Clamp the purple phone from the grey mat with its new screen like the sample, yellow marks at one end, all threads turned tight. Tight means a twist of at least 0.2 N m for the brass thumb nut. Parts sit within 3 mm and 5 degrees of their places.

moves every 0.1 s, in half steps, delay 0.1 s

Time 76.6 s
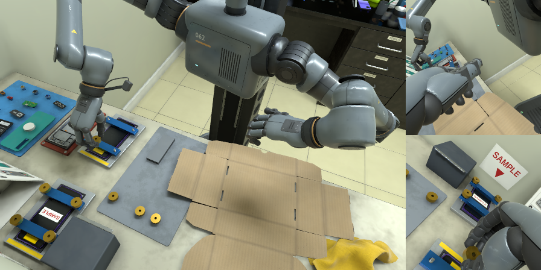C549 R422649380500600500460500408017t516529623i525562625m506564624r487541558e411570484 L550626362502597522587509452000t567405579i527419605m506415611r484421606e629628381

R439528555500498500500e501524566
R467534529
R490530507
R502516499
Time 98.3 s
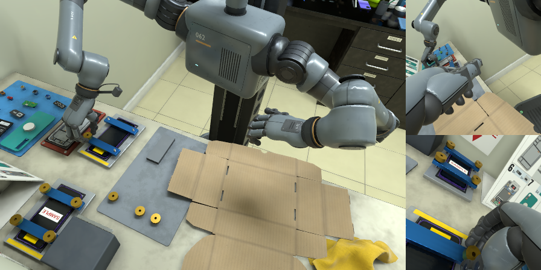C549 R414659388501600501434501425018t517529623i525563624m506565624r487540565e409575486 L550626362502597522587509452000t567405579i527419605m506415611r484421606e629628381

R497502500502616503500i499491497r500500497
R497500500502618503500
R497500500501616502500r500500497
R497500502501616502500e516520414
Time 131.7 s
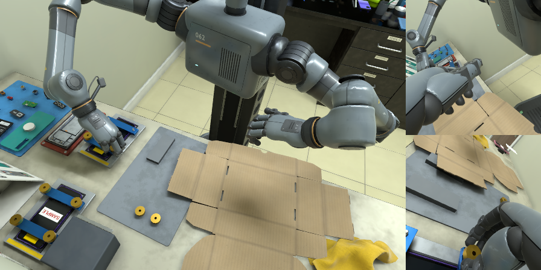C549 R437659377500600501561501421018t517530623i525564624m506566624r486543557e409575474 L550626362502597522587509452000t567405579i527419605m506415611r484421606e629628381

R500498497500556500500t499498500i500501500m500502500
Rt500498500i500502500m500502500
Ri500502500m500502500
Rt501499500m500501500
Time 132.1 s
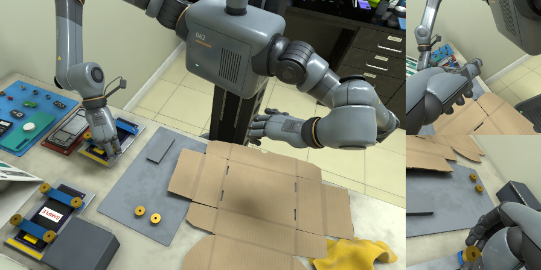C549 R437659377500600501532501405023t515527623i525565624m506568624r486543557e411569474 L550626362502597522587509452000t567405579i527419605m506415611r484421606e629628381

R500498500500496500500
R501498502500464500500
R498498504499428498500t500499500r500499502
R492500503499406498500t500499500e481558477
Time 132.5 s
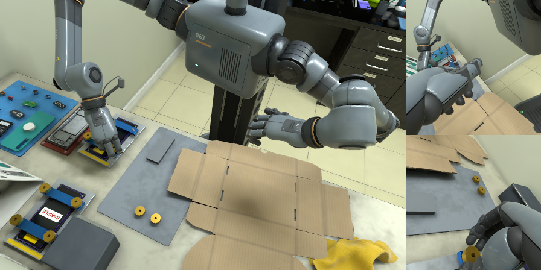C549 R438659377500600501543501410025t516526623i525567624m506569624r486543557e410572474 L550626362502597522587509452000t567405579i527419605m506415611r484421606e629628381

R494500502499392498500t500498500i500501500r500499505e491542444
R500498500499384498500i500502500r500499505
R500498500499382498500
R498500501499384498500
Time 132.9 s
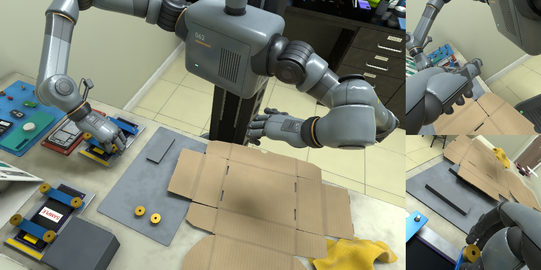C549 R436659378500600500594500466027t516525623i525568624m506569624r487541561e408583464 L550626362502597522587509452000t567405579i527419605m506415611r484421606e629628381

R497500500500384500500r500499502e532512402
R497502500498382501500r500499503
R499500498500382503500
R500500497500382503500r500500502e547492426
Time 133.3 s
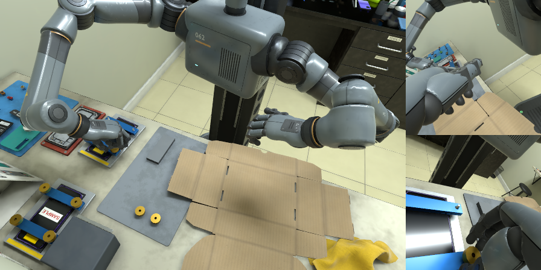C549 R436659377501600499585500552028t516524623i526569624m506569624r487540564e413587443 L550626362503597522587509452000t567405579i527419605m506415611r484421606e629628381

R500500497500382503500
R499500498500382503500
R499500498500382503500e534462472
R499500496500382503500
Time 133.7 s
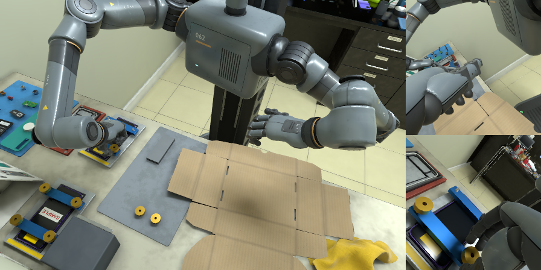C549 R436659377502600500503500600028t516524623i526569624m506569624r487540566e424582430 L550626362503597522587509452000t567405579i527419605m506415611r484421606e629628381

R499498496500382503500
R500500497498382501500
R502500499498384501500e498450528
R502500499498384501500
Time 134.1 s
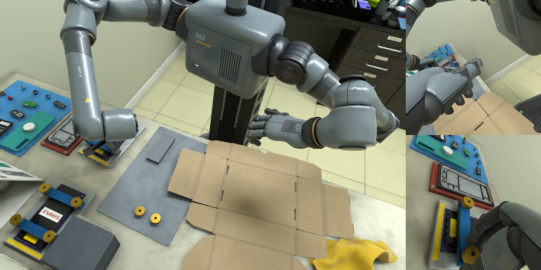C549 R437659376501600500423500564028t516524623i526569624m506569624r487540566e425572433 L550626362502597523587509452000t567405579i527419605m506415611r484421606e629628381

R502498499500384500500
R501498502499384498500
R501500502499384498500e467474584
R501500502499384498500
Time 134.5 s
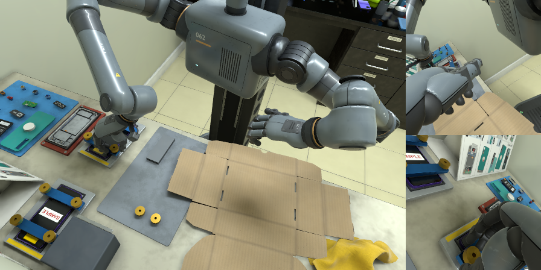C549 R437659375500600500400500492028t516524623i526569624m506569624r487540566e421566442 L550626362502597523587509452000t567405579i527419605m506415611r484421606e629628381

R502500503499384498500
R501500504499392498500t501504500i500497500m500496500e468506598
R498500504499406498500
R500500503500418497500t500504500m500496500e488504558
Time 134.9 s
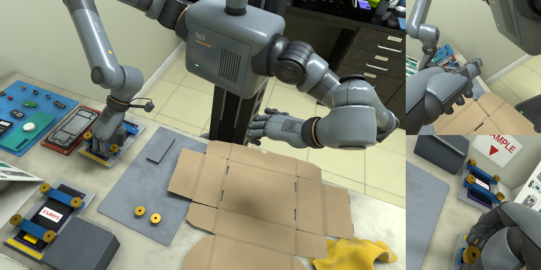C549 R438659376500600500442500419027t516525623i525569624m506568624r487540566e414565463 L550626362502597522587509452000t567405579i527419605m506415611r484421606e629628381

R498500501500438497500t500503500i500497500m500500501e498498534
R499498498499470498500t500503501i500497501m500501500
R497500500499508498500t500498500m500500499
R499502498500544500500t500501500i500501500m500498499
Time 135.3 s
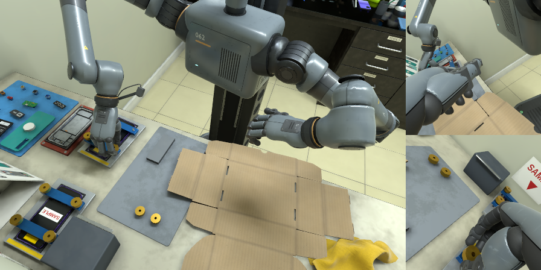C549 R438659377500600500483500401021t517528624i525565624m506567625r487540566e413566471 L550626362502597522587509452000t567405579i527419605m506415611r484421606e629628381

R498502497501566502500t500506498i500499499m500495499
R498502497501580502500t501512497i500496498m500493498r500500497
R499500496500596503500t502516496i499493498m500493498e530484416
R498500497500612503500t503517495i499493498m500493498r500500497
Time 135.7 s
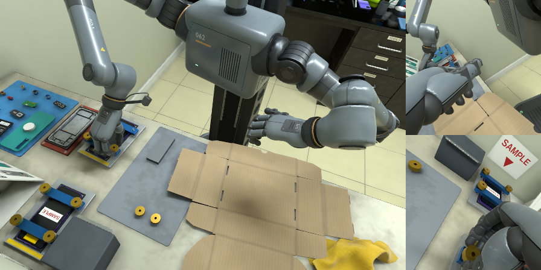C549 R437659376501600500436501424019t516529623i525564624m506564624r487540565e417562458 L550626362502597522587509452000t567405579i527419605m506415611r484421606e629628381

R498500497501618502500t503519494i499492498m500492497r500500497
R498500497501618502500t503520494i499492498r500500497e540514406
R496500498501620502500r500500497
R497500500501618502500m500492497r500500497
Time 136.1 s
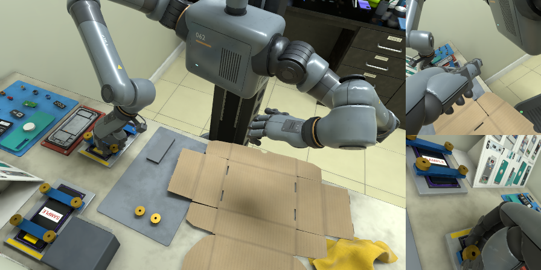C549 R437659376501600500401501489018t516530623i525564624m506564624r487540561e423563443 L550626362502597522587509452000t567405579i527419605m506415611r484421606e629628381

R497500500501618502500
R496500501503618500500e514542458
R497498502503618500500r500501498
R496498505501618502500
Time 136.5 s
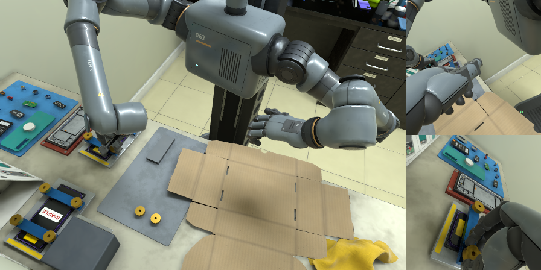C549 R437659376500600499429501570018t516530623i525564624m506564624r487540559e428572430 L550626362502597522587509452000t567405579i527419605m506415611r484421606e629628381

R496498505500618500500
R496498505502618499500i499491497r500502499
R498498507502620499500e467530526
R498498507502620499500
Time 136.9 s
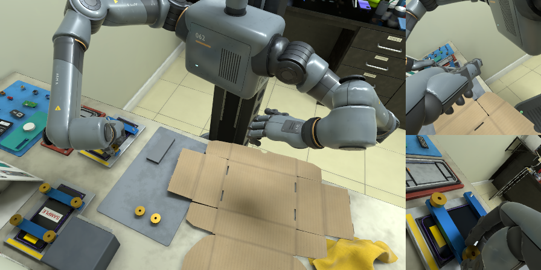C549 R436659376500600500521500598017t516530623i525564624m506564624r487542556e422583431 L550626362502597522587509452000t567405579i527419605m506415611r484421606e629628381

R498498507500618500500
R499498506500618500500
R499498506502620499500
R501498504500620497500
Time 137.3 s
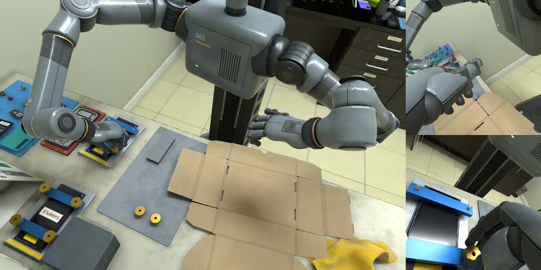C549 R436659377499600500583501555017t516530623i525564624m506564624r486543556e415584441 L550626361502597523587509452000t567405579i527419605m506415611r484421606e629628381

R501498504499618498500
R501498502500618500500
R501498502502620499500
R503498500500616500500t503512496i500494498m500493497e501460579
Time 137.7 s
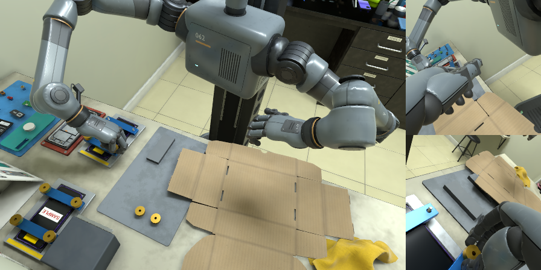C549 R436659377499600500595501470017t516531623i525564624m506565624r486543556e408582462 L550626362502597523587509452000t567405579i527419605m506415611r484421606e629628381

R502498499500604500500t500503499i500498499m500498499
R502500499499596498500t500499500i500501500m500501500
R502498499497568500500t499499500i500501500m500502500
R500498500498530501500t500499500i500502500m500502500
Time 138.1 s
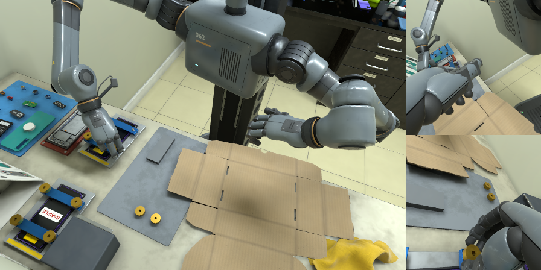C549 R437659377500600500539500408021t516529623i525566624m506566624r486543556e411569474 L550626362502597522587509452000t567405579i527419605m506415611r484421606e629628381

R499500498t500498500i500502500m500502500
Rt501497500i500503500m500503500
Ri500502500m500502500
R501498502502474499500t500498500r500499502
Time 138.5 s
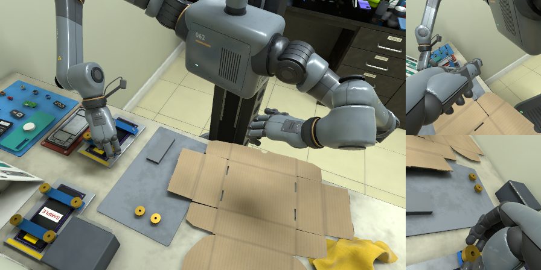C549 R437659377500600500532500405026t516526623i525568624m506569624r486543556e412567473 L550626362503597522587509452000t567405579i527419605m506415611r484421606e629628381

R501498502500436497500t500499500r500499505
R494500502499410498500r500499505e479562481
R494500502499394498500t501499500r500499505
R498498501499386498500i500501500r500499505
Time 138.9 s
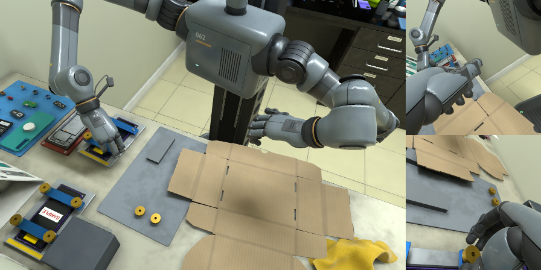C549 R437659377500600501567501426028t516525623i526569624m506569624r487542560e408577472 L550626362502597522587509452000t567405579i527419605m506415611r484421606e629628381

R500498500499384498500r500499505
R497500500499384498500
R497502500500384500500e531512400
R497502500498384501500
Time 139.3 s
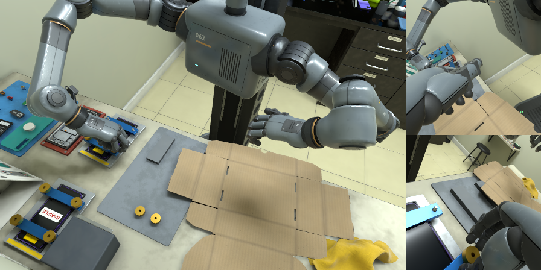C549 R436659378501600500599499514029t517524624i526570624m506569624r487541566e411585449 L550626362502597522587509452000t567405579i527419605m506415611r484421606e629628381

R499498498500384503500
R500500497500386503500t500504500i500497500m500496500
R500500497500384503500t500505500i500496500m500495500
R499500498500398503500t500505500m500495500e540478453
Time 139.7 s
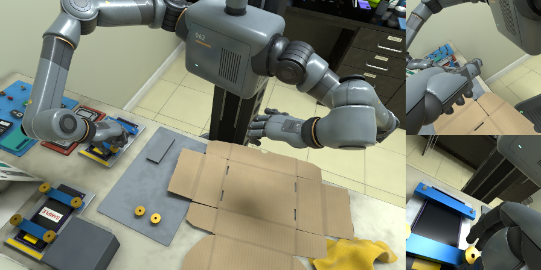C549 R436659377501600499553500585026t517525624i525568624m506568624r487541566e420585434 L550626362502597522587509452000t567405579i527419605m506415611r484421606e629628381

R499500498501442504500t500499500i500496500m500495500
R498500501501498504500i500496500m500501500
R497502502500556503500i500496500m500501500
R497502502500598500500t500506499i500500499m500497499
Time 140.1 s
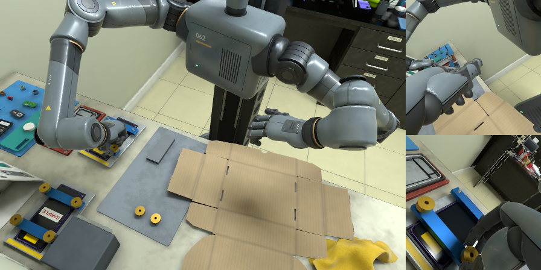C549 R436659377500600500523500597022t517526624i525564624m506564625r487541566e422583431 L551626362502597522587509452000t567405579i527419605m506415611r484421606e629628381

R497502502500614500500t501513497i500498499m500494498r500500497
R500500503501616502500t501518495i500495498m500491497e458498571
R501498502501614502500t502519494i499493498m500488495r500500497
R501500502500616500500r500500497
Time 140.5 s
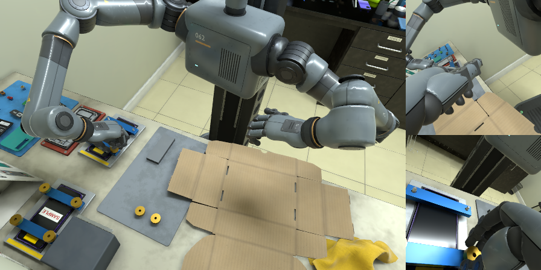C549 R436659377499600500586500552018t517530623i525563624m506565625r487541564e414586442 L550626362502597522587509452000t567405579i527419605m506415611r484421606e629628381

R502500499500616500500i499493498m500487495r500500497
R502498499498616501500r500500497
R500500497498616501500r500500497e491466593
R500500497498612501500t501511497i500495499m500492497r500500499
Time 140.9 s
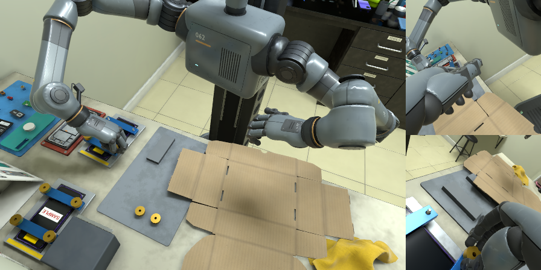C549 R437659378500600501595501468016t517531623i525563624m506565625r487541561e408583463 L550626362502597522587509452000t567405579i527419605m506415611r484421606e629628381

R500500497498602501500t500503500i500499500m500498500r500500501
R500502497500594503500t500499500i500501500m500501500r500500502
R500500497500566500500t500499500i500502500m500502500
R499500498500528500500t500499500i500502500m500502500
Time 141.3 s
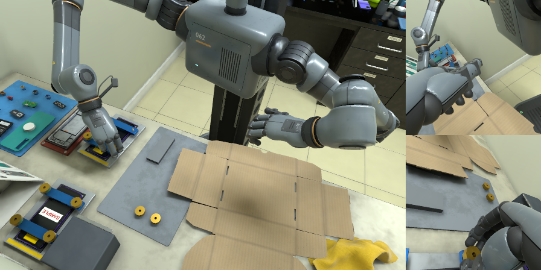C549 R437659377500600501544501410019t517529623i525563624m506566625r487541561e410572474 L550626362502597522587509452000t567405579i527419605m506415611r484421606e629628381

R499500498500506500500t500499500i500503500m500502500
R500500500t500498500m500502500
Rt500499499i500501500
R501500502500476500500
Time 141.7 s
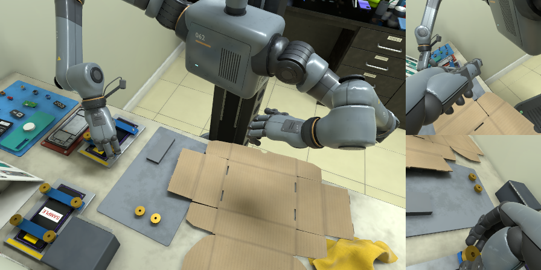C549 R437659377500600500532500405024t517527623i525566624m506568625r487541561e412568474 L550626362503597522587509452000t567405579i527419605m506415611r484421606e629628381

R498498501500438500500t500499500i500501500m500501500r500500503
R494500502500412500500t500498501i500502501r500500504
R494500502499396498500i500503501r500500504e487550455
R498498501499388498500
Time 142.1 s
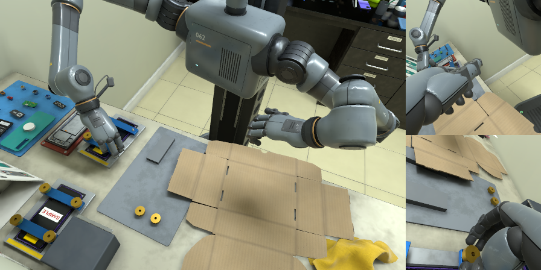C549 R436659377499600501566501425026t517526623i525567624m506569625r487540564e408578473 L550626362502597522587509452000t567405579i527419605m506415611r484421606e629628381

R500498500499386498500
R500500500499384498500e519520401
R497500500500384500500r500500501
R497500500501384502500
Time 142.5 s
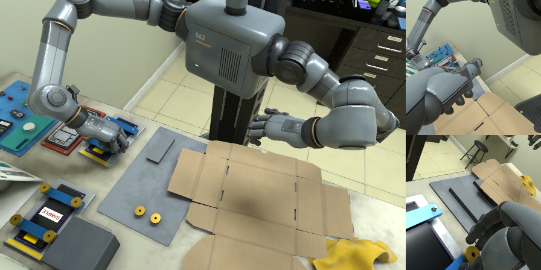C549 R436659377501600500600499501028t517525624i526569625m506570625r487541566e409585455 L550626362502597522587509452000t567405579i527419605m506415611r484421606e629628381

R499500498500386503500
R500500497500384503500
R500500497500384503500e547482436
R498500497500386503500
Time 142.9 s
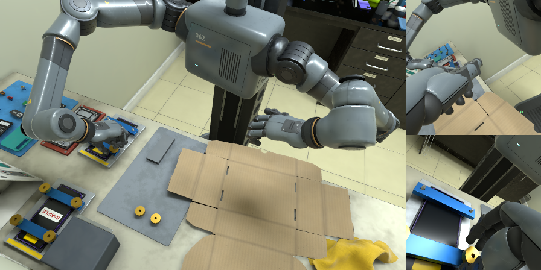C549 R436659377501600499554500584029t517524624i526569625m506570625r487541567e420586434 L550626362503597522587509452000t567405579i527419605m506415611r484421606e629628381

R498500497500384503500
R500500497500384503500
R500498497500384503500
R500500497498384501500e515450507
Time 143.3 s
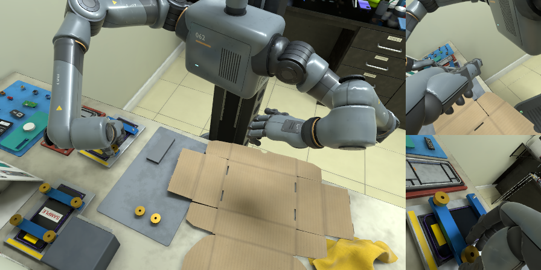C549 R436659376501600500482500598029t517524624i526569625m506570625r487541567e424581429 L550626362503597522587509452000t567405579i527419605m506415611r484421606e629628381

R500500497498384501500
R502498499498386501500
R502498499497386500500
R502500499499386498500t500504500i500496500m500496500
